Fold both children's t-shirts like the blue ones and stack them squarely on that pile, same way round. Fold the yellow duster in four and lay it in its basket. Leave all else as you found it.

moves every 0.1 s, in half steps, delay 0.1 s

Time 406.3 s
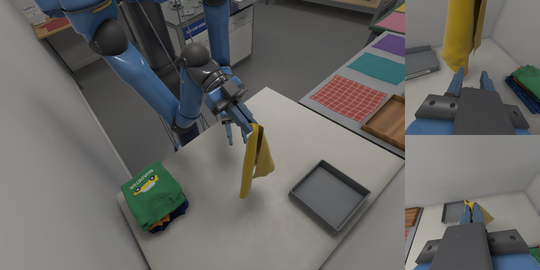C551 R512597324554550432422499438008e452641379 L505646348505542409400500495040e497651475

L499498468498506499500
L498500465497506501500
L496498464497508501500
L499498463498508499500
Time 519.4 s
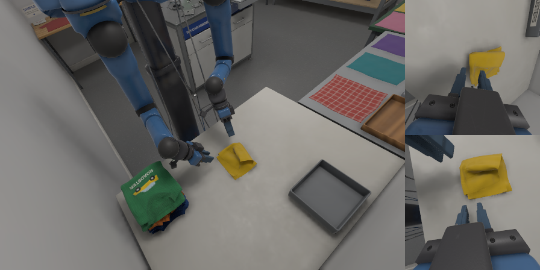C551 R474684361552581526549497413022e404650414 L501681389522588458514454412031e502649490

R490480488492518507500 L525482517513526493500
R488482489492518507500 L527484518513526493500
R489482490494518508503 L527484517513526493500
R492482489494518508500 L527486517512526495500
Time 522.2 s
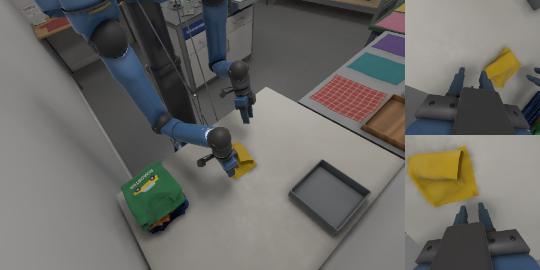C551 R496686342506600501548498412028e430649386 L521672398515595473454483413037e493650483

R523524494502492510500
R513512498502496505500
hold
hold
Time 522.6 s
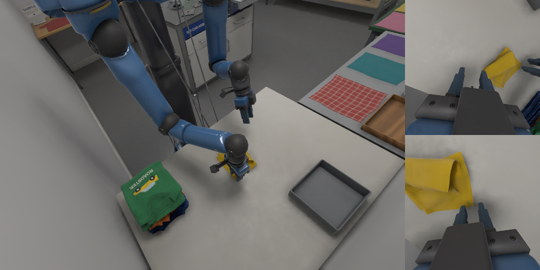C551 R501692340498600504553504416028e438647382 L521672398514595473454483413037e493650483

hold
hold
R497496496498494499500 L501500498500498500500
R495492493498488499500 L502500496499494502500
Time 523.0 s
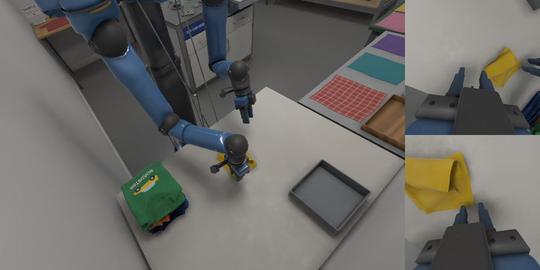C551 R501691340498600504554504416028e437647382 L521672398514595473454483413037e493650483

R490490488496482498500 L501500494500490504500
R489488483496478498500 L500500491500486504500
R486484479496474498500 L499500488500484504500
R485484476495472497503 L498500486502484505497
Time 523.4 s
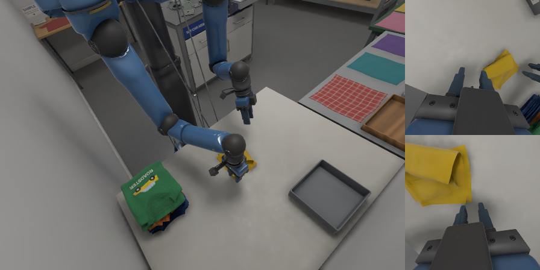C551 R499689338499600501564502423028e436647382 L521672397514596474461481410037e493651481

R483486476495470497500 L497500480502484505500
R484486474495470497500 L495502479499484506500
R483486473495472497500 L496502478499484506500
R483486473495472497500 L494500477500484504500
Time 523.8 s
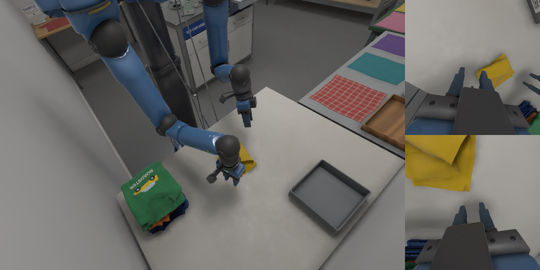C551 R496686332501600497580497440031e435648382 L521673393513596477473481406037e495651476

R482488470495470497500 L495502475502482505495
R481490467496470498500 L494504472501482507500
R481490467496472498500 L492504469501480507500
R478490464496472500503 L489504465503476506500
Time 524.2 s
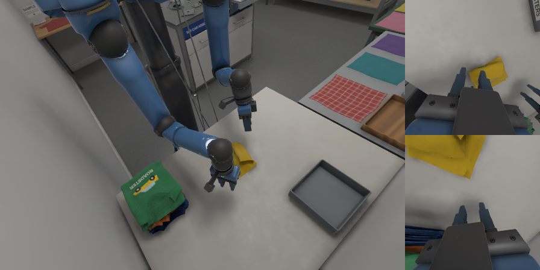C551 R491683326504600495591494460031e433648381 L519673387512597479487480403032e497652469

R475490462497470501500 L485506459503474506500
R474490459497470501500 L484508453503474506500
R473492457496470503500 L480510447503474508497
R473494457496470503504 L477512445503474508500
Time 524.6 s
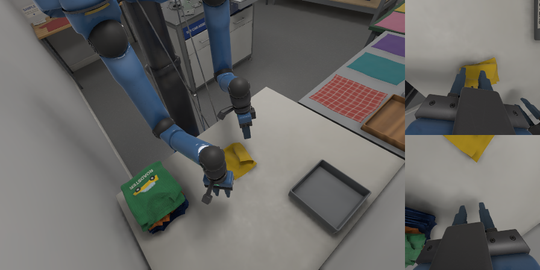C551 R486681317506600493598493482031e432647378 L516675378511598484507483402032e499652459

R475494458497472501500 L475516444503476506500
R477494458497472501500 L476516442503474506496
R479494462497470501500 L475516444503474508500
R479498467497470501500 L474518446503476508500
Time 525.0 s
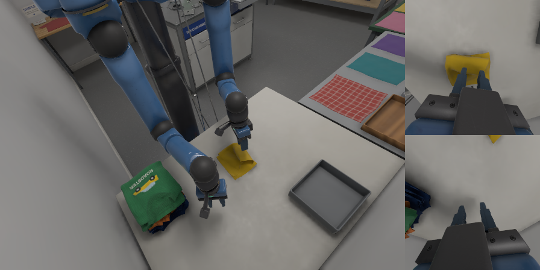C551 R480680308506600492600494504035e432646373 L511678365508599489528487405028e499650446

R482498470497476501500 L472524445505478507500
R486498475497484501500 L470530446507482508500
R489500478497486501500 L470534449508484506500
R490500481499486502500 L472536454508486506500
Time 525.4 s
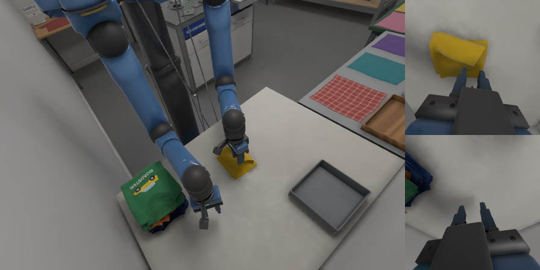C551 R476679301507599492597495523035e431645370 L504684353504600495544494411028e499646434

R491498486499490502500 L476532463504488505500
R496498491499494502500 L483524473503492504500
R497500496 L491510486501496503500
hold
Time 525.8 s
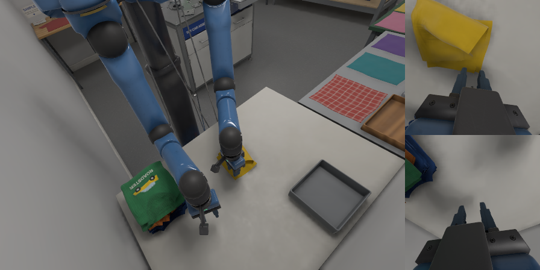C551 R474680297506599492595496531035e431645368 L499691345501600500553500415028e498642424

hold
L501500503
hold
hold
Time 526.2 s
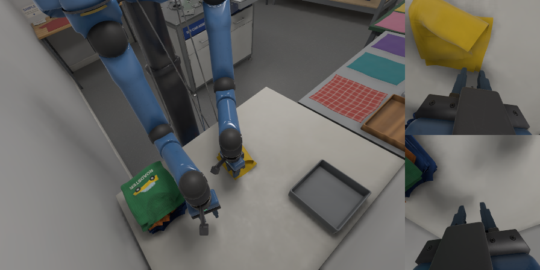C551 R474680297506599492595496531035e431645368 L498691344500600500553500415028e498642424

L501502498
L499506497
L499510497
L498512499
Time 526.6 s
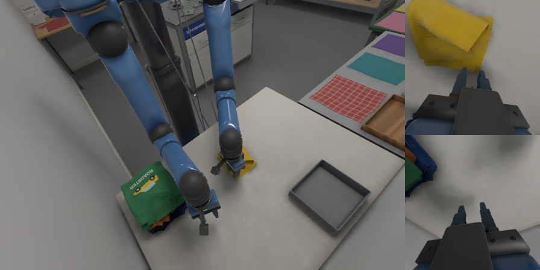C551 R474680297506599492595496531035e431645368 L498692344500600500553500415028e498642424

L498514499
L498516499
L499516497
L498514499
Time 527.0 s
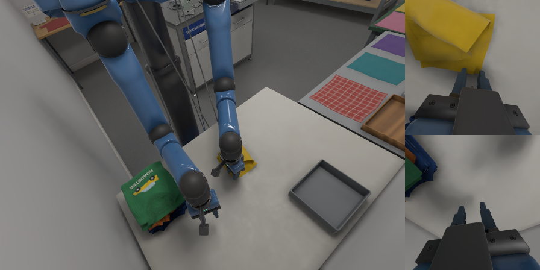C551 R474680297506599492595496531035e431645368 L498695344500600500553500415028e498642423

L498510499
L500508500
L500502500500500500497
L500500500500500500508
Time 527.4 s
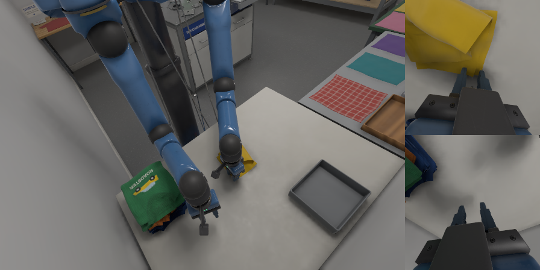C551 R474680297506599492595496531035e431645368 L498698343500600500553500415028e498641423

hold
hold
hold
hold
L498498504499500502493
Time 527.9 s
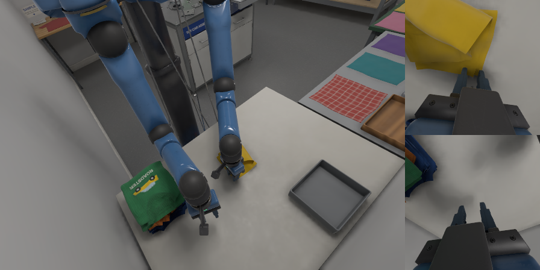C551 R474680297506599492595496531035e431645368 L498698343500600500553500415026e498641423

L497498505499500502490
L497498505
L498498504500500500490
L498500504500500500490
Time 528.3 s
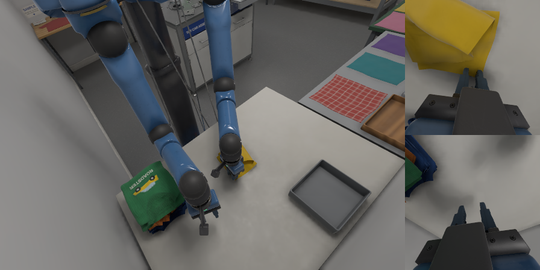C551 R474680297506599492595496531035e431645368 L497698344500600500553500415016e498642424

L498500504500500500492
L496498503
L495498504500500500495
hold
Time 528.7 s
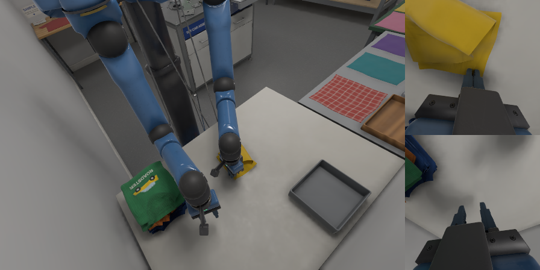C551 R474680297506599492595496531035e431645368 L497698345500600500553500415001e497642425

L498500504
hold
hold
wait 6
L499494502
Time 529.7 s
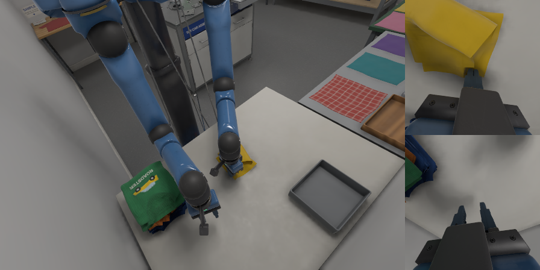C551 R474680297506599492595496531035e431645368 L497698345500600500553500415001e497643426

L499486502
L499484502
L501484503
L501484503503500499500
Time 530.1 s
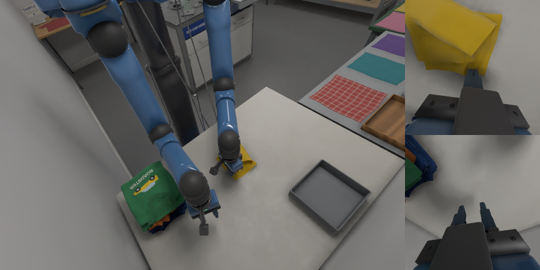C551 R474680297506599492595496531035e431645368 L497696346500600500553500415001e497643426

L499484502
hold
L500496500
hold
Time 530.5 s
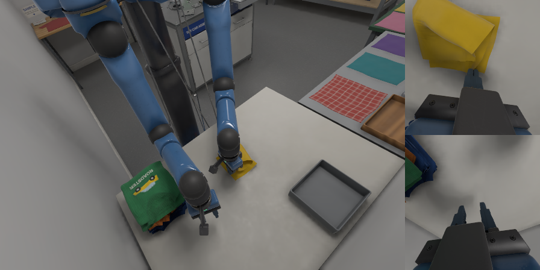C551 R474680297506599492595496531035e431645368 L496693346500600501553501415001e497642425

hold
R500498500500498500500 L499490506495500504500
R502498501 L500478513494500508500
R502498505498498499500 L501468523491500513500
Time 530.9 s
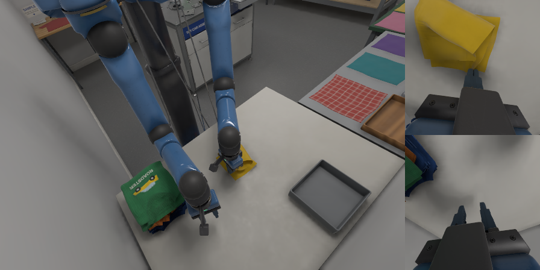C551 R474680297506599492595496532035e431645368 L496691347498600499553500415001e497643426

R503498508 L500462530489500517500
R503498511500496500500 L500464538488500519500
R505500512503496499500 L500466543487500520500
R510502519503496499500 L498468551486500522500
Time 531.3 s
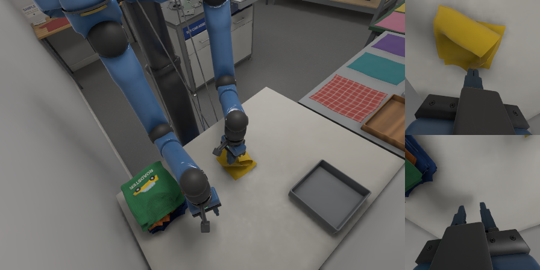C551 R475679299507599492594496534035e431645369 L497683354485598490553500415001e500647435

R513502527503494499500 L495472556486500522500
R516504533503494499500 L495478556486500522500
R518504539503496499500 L495482556487500520500
R522504541504494500500 L494490551488500519500
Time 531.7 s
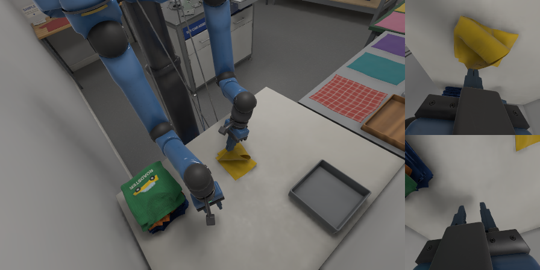C551 R478680305508600494593495537035e431646371 L496677366468593480553500415001e501651450

R521506542504492502497 L493498544490500515500
R523508546504492502500 L495504540494500512500
R526508550504492502500 L496506538494500512500
R526508554504492502500 L495508536494500512500
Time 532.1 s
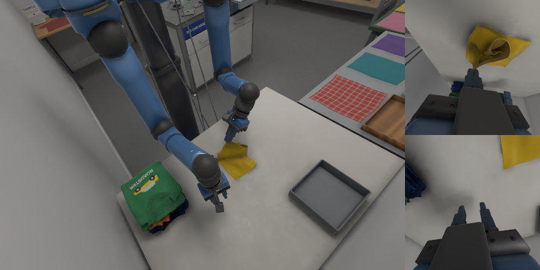C551 R484682315507600497590495542032e431647376 L495677376458587473553500416001e498652463

R527510557504492502500 L496508529493500510500
R528512555504494502500 L497506519494500508500
R526514550504494502500 L499502511495500509500
R525518547504492502500 L502502505
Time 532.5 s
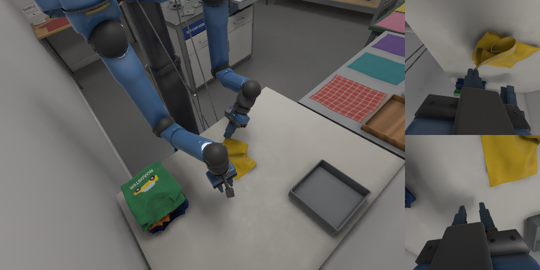C551 R490684327505600500588495547032e432648380 L495678382451582469554500416001e495652471

R525522547502492501500 L502502501499500502500
R524524544502494501500 L500502500499500502500
R521522538502494501500 L501500503
R516518531
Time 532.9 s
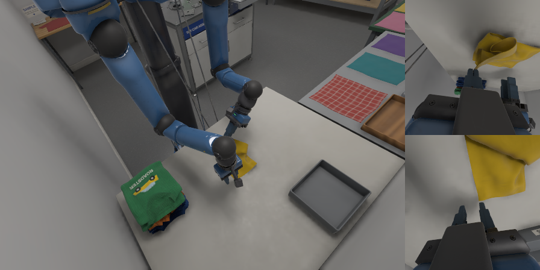C551 R496689337504600502585496552032e432649384 L495679382449580468554500416001e495652472

R511514522500496500500 L500500500499500502500
R505508512
hold
hold
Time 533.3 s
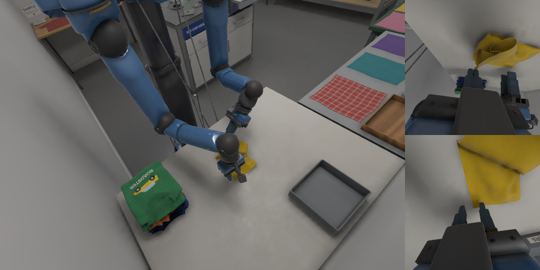C551 R498692341504600502584496554032e432649385 L495679382449580468554500416001e495652472

hold
R502506501
R504514502
R505516503
R505514503
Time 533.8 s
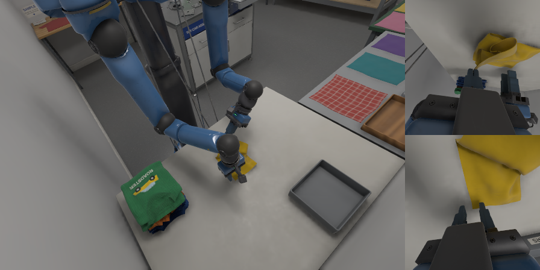C551 R498693341504600502584496554032e432649386 L495679382449580468554500416001e495652472

R504508502
R502500501
hold
R500500500
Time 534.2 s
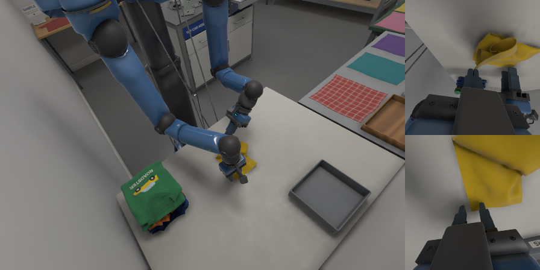C551 R499695342504600502584496554032e432649386 L495679382449580468554500416001e495652472

R498502499
R498502499
R502502501500500500495
R503502504
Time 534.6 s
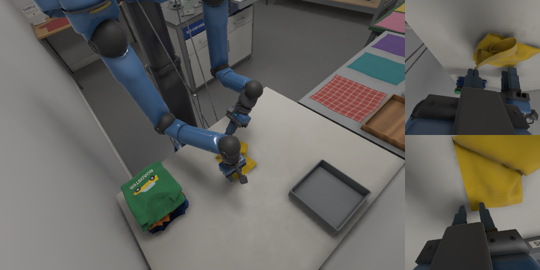C551 R499696342504600502584496554032e432649386 L495679382449580468554500416001e495652472

R504500505500500500489
R504500505
R505500503500500500495
R505502503
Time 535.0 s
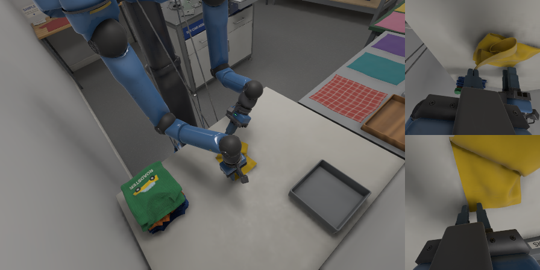C551 R500696342504600502584496554021e432649386 L495679382449580468554500416001e495652472

R507502504500500500494
R506500505
R504500505
R505502503
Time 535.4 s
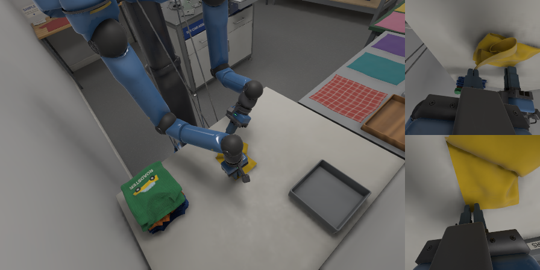C551 R501696343504600502584496554010e433649386 L495679382449580468554500416001e495652472

R505502503500500500490
hold
hold
R500500500
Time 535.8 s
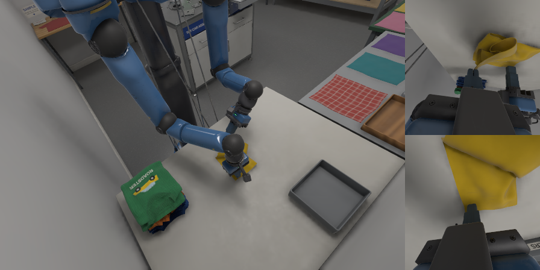C551 R502697344504600502584496554000e434649386 L495679382449580468554500416001e495652472

R500502500
R500504500
R500504500
R500504500
hold
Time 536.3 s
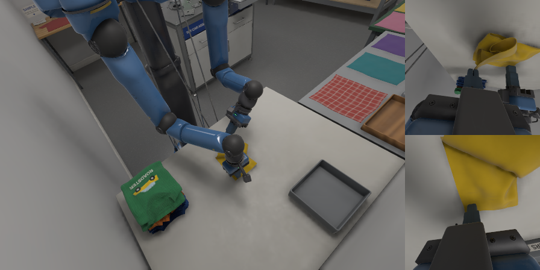C551 R502698344504600502584496554000e434649386 L495679382449580468554500416001e495652472

hold
hold
R496500498500500500510
R495500497500500500516
R493498496
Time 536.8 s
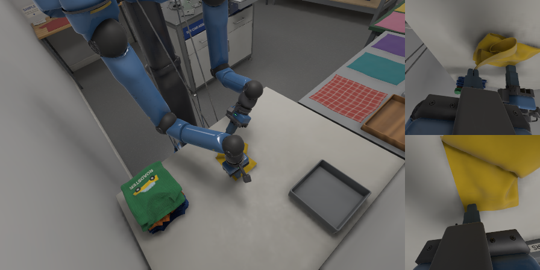C551 R502698343504600502584496554000e433649386 L495679382449580468554500416001e495652472

R491498495500502500527
R491498495
R491498495499500502523
R491498495
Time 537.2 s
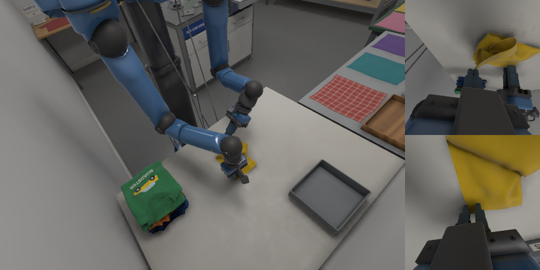C551 R500698342504600502585496553023e432649386 L495679382449580468554500416001e495652472

R495498497
hold
R498500499
hold
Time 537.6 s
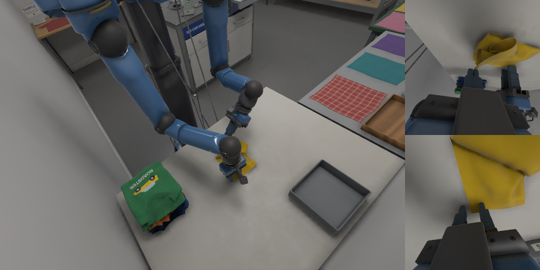C551 R499697342503600501585497553032e432649386 L495679382449580468554500416001e495652472

hold
hold
R500506500
R500512500
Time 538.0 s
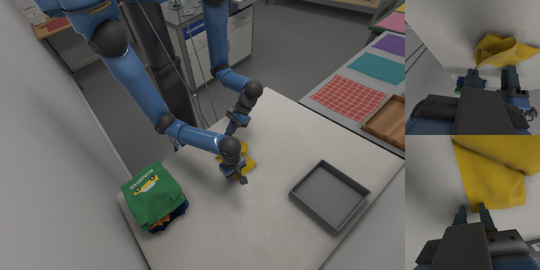C551 R499698342503600501585497553032e432649386 L495679382449580468554500416001e495652472

R500510500
R500506500
R500504500
hold
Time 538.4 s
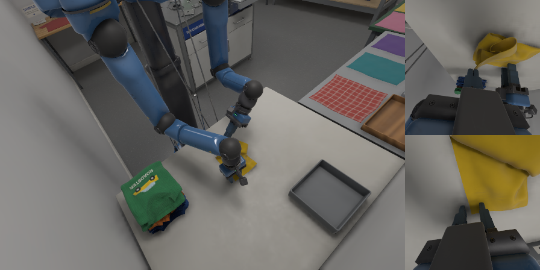C551 R499699342503600501585497553032e432649386 L495679382449580468554500416001e495652472

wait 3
R500504500500500500495
R501504503
R504504505500500500490
R506504505
R504504505502500501493
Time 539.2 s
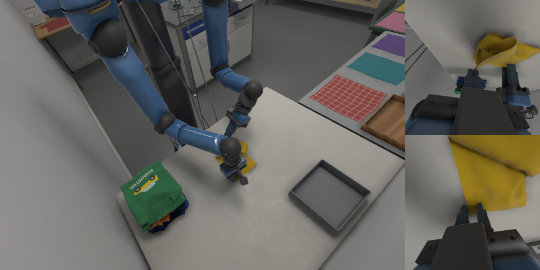C551 R500699342503600501584496553022e432649386 L495679382449580468554500416001e495652472

R504504505
R504504505500500500493
R506504505
R504506505500500500497
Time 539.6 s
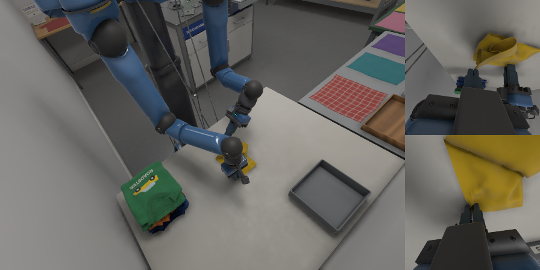C551 R501699343503600502584496553009e433649386 L495679382449580468554500416001e495652472

R504504505
R504504505
R505506503
hold
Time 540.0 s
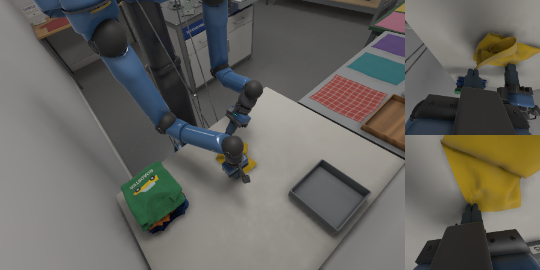C551 R502699344504600502584496553004e433649386 L495679382449580468554500416001e495652472

hold
R500504500
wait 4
R500506500
hold
hold
hold
R500504500
hold
hold
R500506500
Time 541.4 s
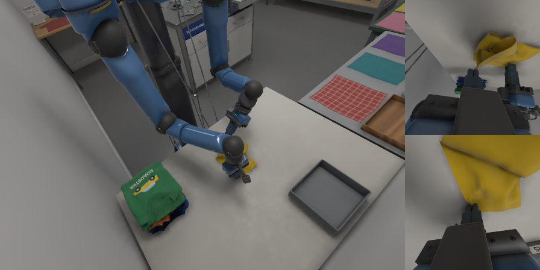C551 R502699344504600502584496553004e433649386 L495678382449580468554500416001e495652472

hold
hold
R500504500
hold
hold
R500506500
hold
hold
R500504500
hold
hold
R500506500
hold
hold
R500504500
hold
hold
R500506500
hold
hold
R500504500
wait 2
R500506500
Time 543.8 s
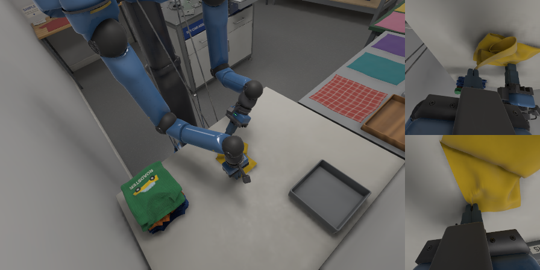C551 R502699344504600502584496553004e433649386 L495678382449580468554500416001e495652472

hold
hold
R500504500
hold
hold
R500506500
hold
hold
R500504500
hold
hold
R500506500
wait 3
R500500500 L500496500
R500488500e500484500 L500484500e500484500
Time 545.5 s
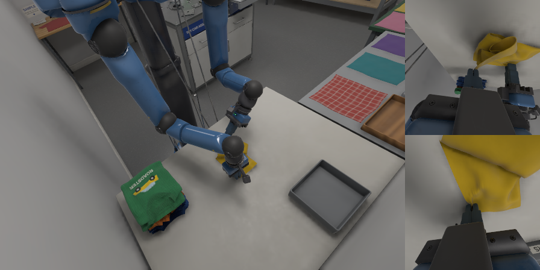C551 R502699344504600502584496553004e433649386 L495678382449580468554500416001e495652472

R500472500e502466501 L500468500e500466500
R499456502500500500495e503456499 L500454500e501458498
R499446502e503458499 L499448502e501458498
R500450500e503458499 L500452500e501460498
